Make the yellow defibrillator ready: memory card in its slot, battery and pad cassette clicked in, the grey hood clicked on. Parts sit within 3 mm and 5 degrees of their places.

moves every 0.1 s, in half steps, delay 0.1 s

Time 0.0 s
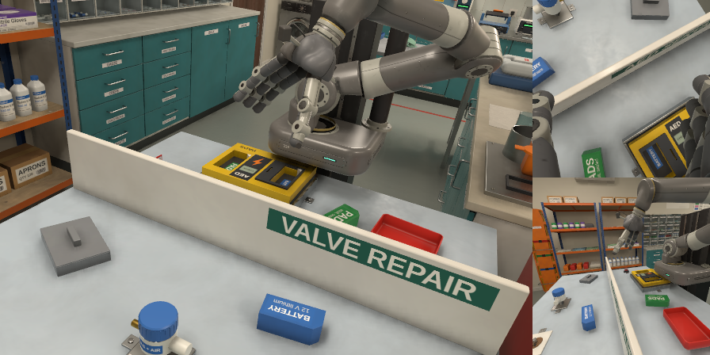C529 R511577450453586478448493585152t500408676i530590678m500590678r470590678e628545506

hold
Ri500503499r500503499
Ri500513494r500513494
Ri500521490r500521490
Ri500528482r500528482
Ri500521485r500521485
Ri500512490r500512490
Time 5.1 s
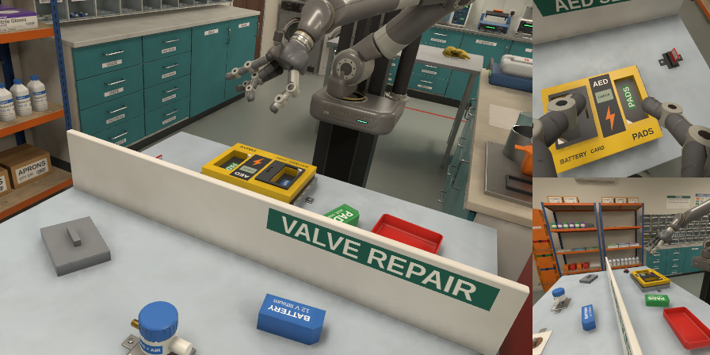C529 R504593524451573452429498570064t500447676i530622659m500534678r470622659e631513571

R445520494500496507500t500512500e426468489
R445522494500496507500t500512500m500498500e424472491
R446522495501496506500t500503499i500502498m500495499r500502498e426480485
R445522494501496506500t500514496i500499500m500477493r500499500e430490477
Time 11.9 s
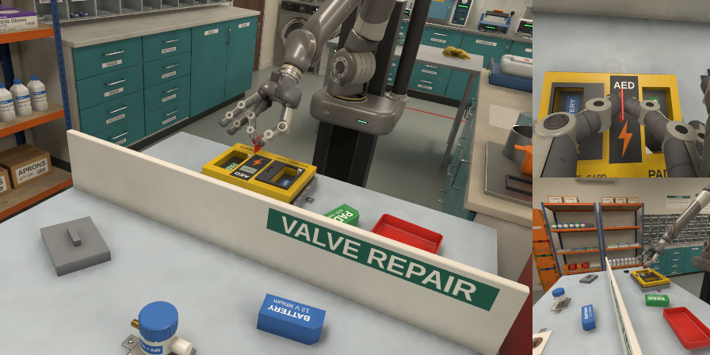C529 R509614508466577446412494547000t500489675i530598676m500509677r470598676e591493584

R543538492e550522453
R518538496e545528436
R502526501
hold
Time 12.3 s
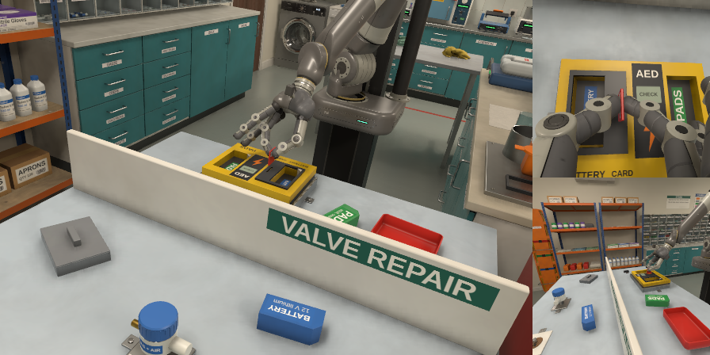C529 R517622507466577447412494548000t500489675i530598676m500509677r470598676e599496578

hold
R502500501
hold
hold
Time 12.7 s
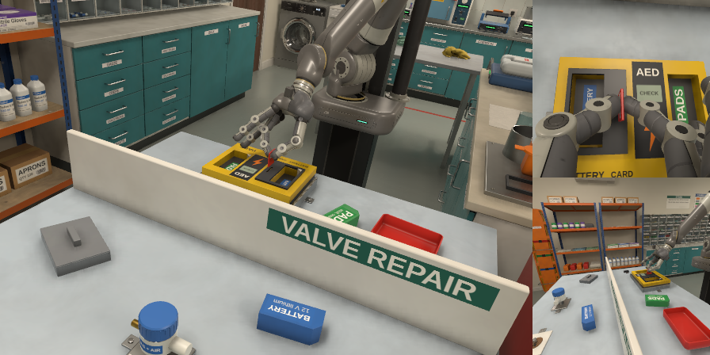C529 R517623508466577446412494548000t500489675i530598676m500509677r470598676e600497576

hold
R498502499
R498506499499502502500
R498510499500502503500
R500512500500502503500
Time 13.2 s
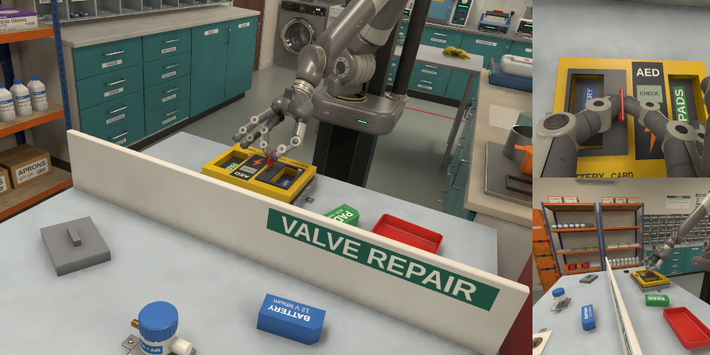C529 R517624507465577446413494548000t500489675i530598676m500509677r470598676e601498574

R498510499
R498510499
R500510500
R500512500
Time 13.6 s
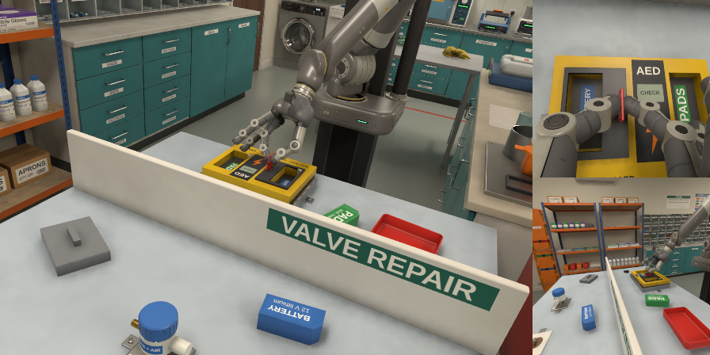C529 R516626507464577447413493549000t500489675i530598676m500509677r470598676e604501570

R500510500
R500514500
R500516500502500501500
R500518500
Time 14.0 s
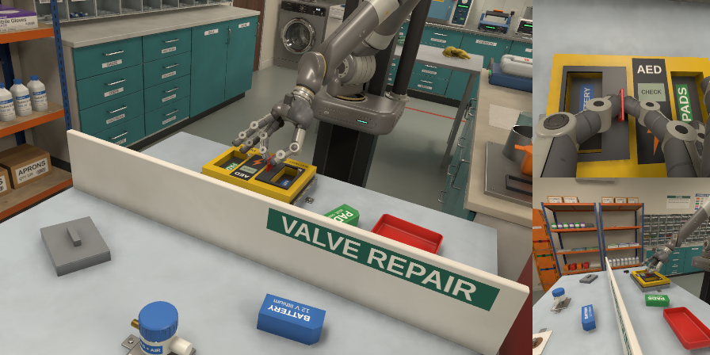C529 R516628507464576446413493549000t500490675i530598676m500509677r470598676e606503567

R500516500
hold
hold
Rt500518491i500501499m500471484r500501499
